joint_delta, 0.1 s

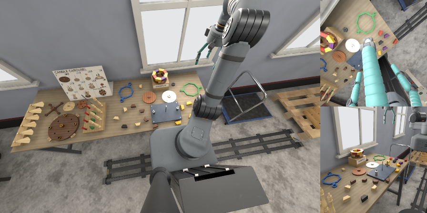R joints 34 -12 18 84 -28 94 -51, 520 -223 463, 0 1 -100, 0 -100 -1, 115. Torso joints 911. Base. Camera 2 158 945, 46 -7 -89, -16 -99 0

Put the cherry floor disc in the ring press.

R462487492556522443574460
